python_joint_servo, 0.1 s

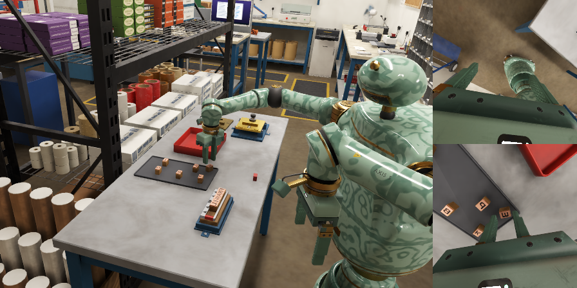R joints 98 57 -93 85 -122 102 45, 546 -376 57, 0 1 -100, -75 -67 0, 33. L joints 153 66 -120 123 156 -117 92, 383 304 246, 0 0 -100, 0 -100 0, 110. Torso joints 266. Base. Camera 637 848 721, -8 -90 -44, -100 7 6
right.servo_j([1.709, 0.994, -1.625, 1.485, -2.130, 1.777, 0.782])
right.gripper.move(0.033)
left.servo_j([2.670, 1.151, -2.092, 2.149, 2.723, -2.047, 1.614])
left.gripper.move(0.110)
torso.move(0.266)
base.move(0.000, 0.000, 0.000)

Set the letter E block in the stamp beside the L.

right.servo_j([1.696, 0.990, -1.624, 1.482, -2.131, 1.763, 0.790])
